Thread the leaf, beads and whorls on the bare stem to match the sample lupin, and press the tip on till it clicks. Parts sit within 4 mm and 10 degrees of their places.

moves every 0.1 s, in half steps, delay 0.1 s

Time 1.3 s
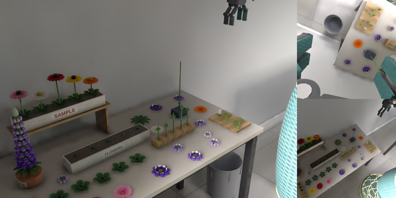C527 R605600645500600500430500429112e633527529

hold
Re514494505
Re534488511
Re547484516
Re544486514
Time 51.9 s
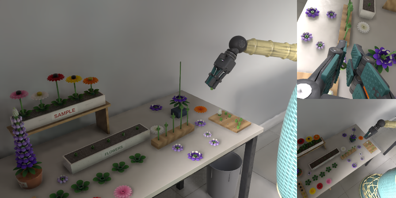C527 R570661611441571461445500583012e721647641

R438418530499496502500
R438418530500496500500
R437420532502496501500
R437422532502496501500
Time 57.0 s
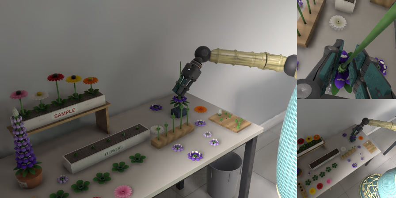C527 R537683628444571458440500580022e688658642

R525482520
R539476532
R546472549500504500500
R543474561500506500540
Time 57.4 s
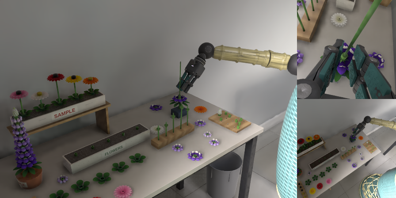C527 R544678635443571458441500581022e695656643

R525480576500510500540
R505488581500514500540
R478502570498518499540
R456514550500520500521
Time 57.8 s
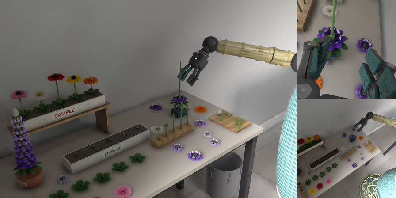C527 R546676651439570463449500586076e696654643

R432530524501520498500
R420540500501520498500
R411548485502522501500
R407552480502522501500e437514493
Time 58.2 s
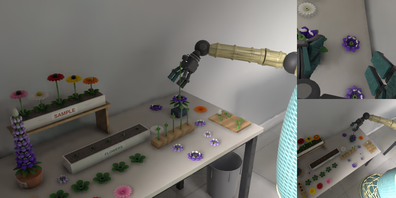C527 R530684653435571473462501593084e684655642

R408552478502522501500e431514491
R408552478502522501500e428510489
R420550479502518501500e433510488
R435552482500514500500
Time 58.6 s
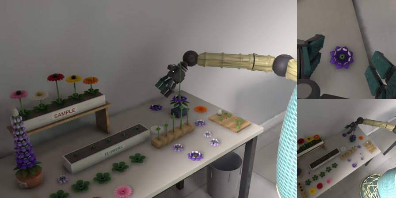C527 R511695649431571483476500597084e669658640

R456548486500512500500
R472538491
R487526494502504501500
R497518498
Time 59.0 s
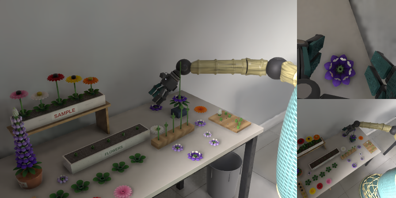C527 R504703648431571487482500598084e663661638

hold
hold
hold
hold
R498504499
